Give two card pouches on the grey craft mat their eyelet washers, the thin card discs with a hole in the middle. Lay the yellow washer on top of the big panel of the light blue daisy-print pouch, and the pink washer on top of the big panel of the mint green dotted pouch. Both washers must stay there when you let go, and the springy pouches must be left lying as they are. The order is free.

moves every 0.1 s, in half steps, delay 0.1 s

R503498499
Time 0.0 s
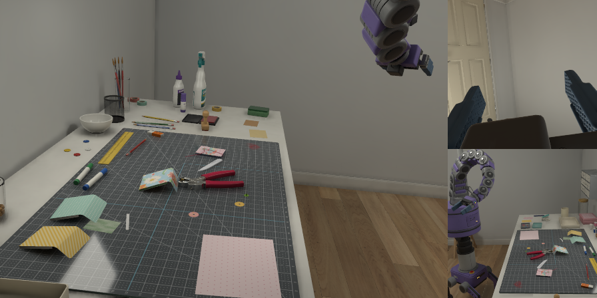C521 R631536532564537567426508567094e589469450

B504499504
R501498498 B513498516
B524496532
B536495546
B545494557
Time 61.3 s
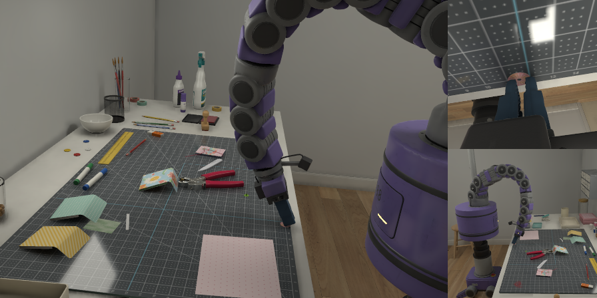C521 R549625470544590496508500600009e521511458

R507502499
R507502499
R507504499
R506504501
R507502499
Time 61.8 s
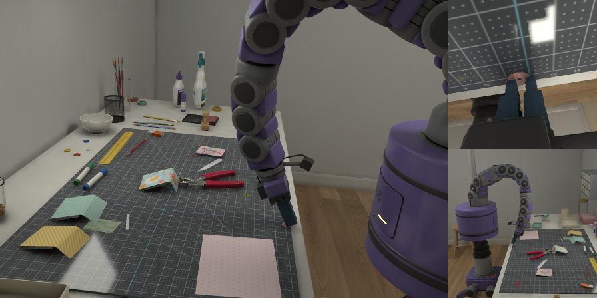C521 R550625470544590496508500600009e521511458

R509502500
hold
R507502499
R507504499
R509502500
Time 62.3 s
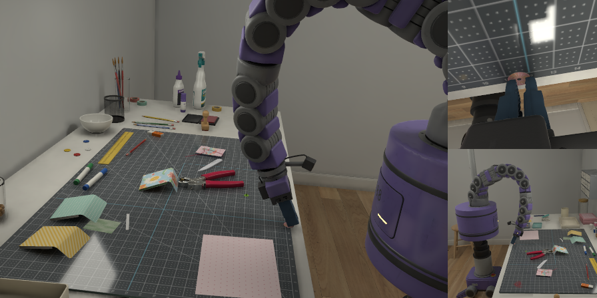C521 R551625470544590496508500600009e521511458

R509502500
R509502500
hold
R507502499
hold
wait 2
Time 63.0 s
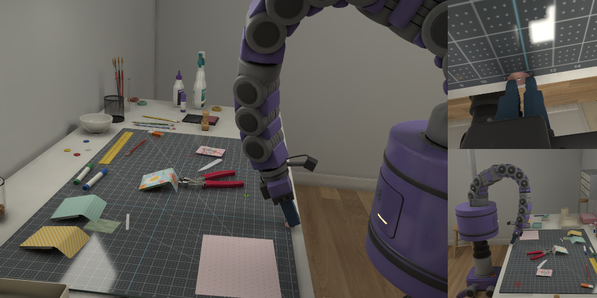C521 R552625470543590497508500600009e521511459

R505496498
R505492498
R504486500
R502484501
hold
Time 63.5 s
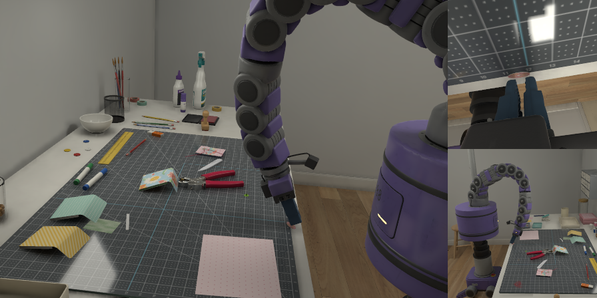C521 R553623470544590496508500600009e521509458

hold
hold
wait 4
R498498499
R494498499
R495500497
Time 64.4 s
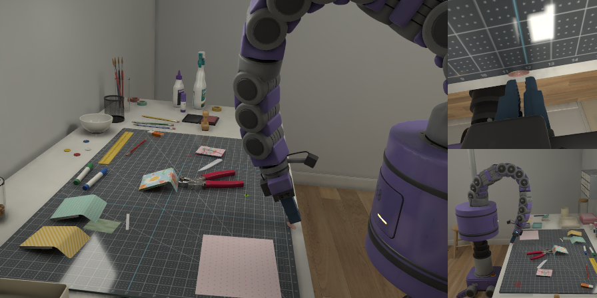C521 R552623470544590496508500600009e521509458

R498502499
R500504500500502500500
R501506498
R501506498
R501506498
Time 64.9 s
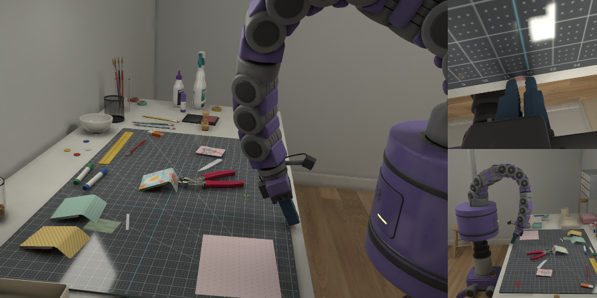C521 R552625470544590496509500600009e521511459

hold
hold
hold
R500502500
hold
hold
R500504500
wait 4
R503502499
R504504500
hold
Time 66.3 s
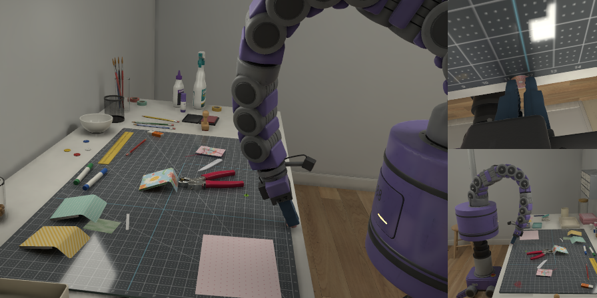C521 R552625470544590496509500600009e521511459

hold
R505502498
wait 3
R507504499
hold
R509502500
hold
R510502498
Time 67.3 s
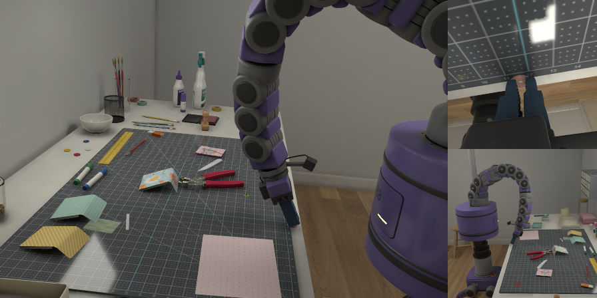C521 R552625470544590496509500600009e521511459

hold
hold
hold
R505496498
R505492498
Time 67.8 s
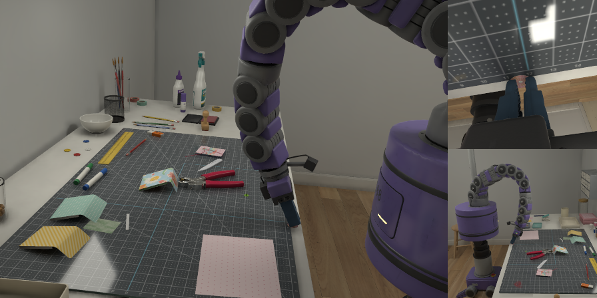C521 R552625470544590496509500600009e521511459

R504486500
R503484499
R503488499
hold
hold
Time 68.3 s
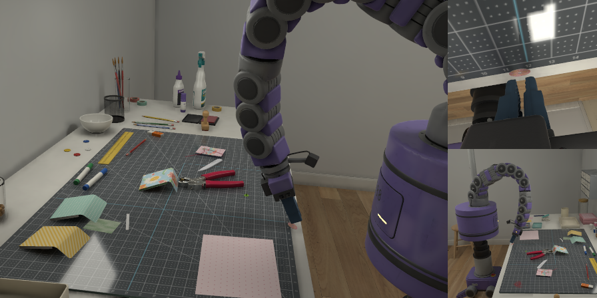C521 R553623470544590496509500600009e521508458

hold
R503500499502500514525
R503502499503500528500
R505504498503498532500
R507508499503498532500
R505512498503500532500
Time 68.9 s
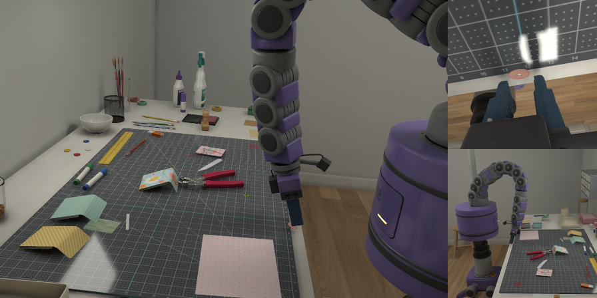C521 R554624469524597498508500600034e528505469

R503514499503500528500
R502512496501500516500
R498510499502500505500
hold
hold
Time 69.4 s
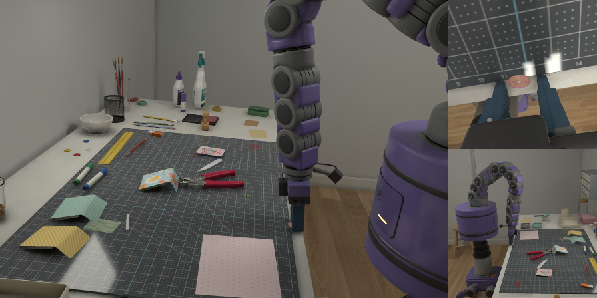C521 R554628469511599499508500600034e535507477

hold
R500498496
R501498494
hold
hold
hold
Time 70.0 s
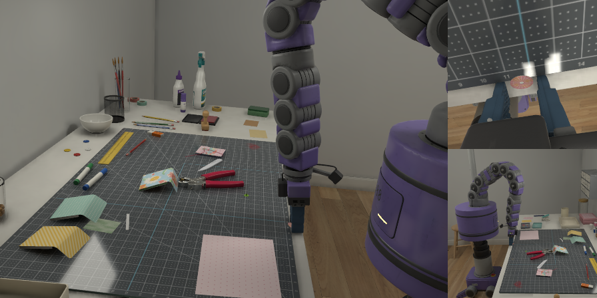C521 R554628469511599499508500600034e534507477

R501498498500500500488
hold
hold
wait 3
R501484498
R499472497501504503500
